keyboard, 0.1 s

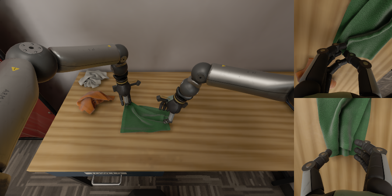R 97 588 393, -31 95 8, 2 -8 100, 59, tips 0 -39 145, 23 38 147, 0 38 147, -23 38 147. L -121 592 483, 3 100 -8, 29 -9 -95, 3, tips 0 9 145, 23 -1 145, 0 -12 149, -23 8 141. Base. Head 0 49. Camera 1444, 0 75 66, 100 0 0

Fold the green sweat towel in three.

R> d6 r9 s4 i1 j2 L> r11 s4 i1 e1 l1 x3
